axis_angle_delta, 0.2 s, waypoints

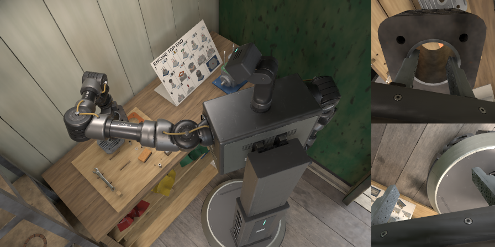R 106 -322 538, 0 0 -100, -97 26 0, 110. L 448 544 1086, 0 0 -100, 99 -15 0, 41. Base. Camera -460 336 2332, 52 -8 -85, -29 -95 -9

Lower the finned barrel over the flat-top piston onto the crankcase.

right position: 0.0 0.0 0.0; rotation: 0.47 -0.88 0.03 0.1
left position: 0.6 -5.1 3.6; rotation: -0.01 -0.04 -1.00 6.0; gripper: 7.0
base: 0.0 0.0 0.0
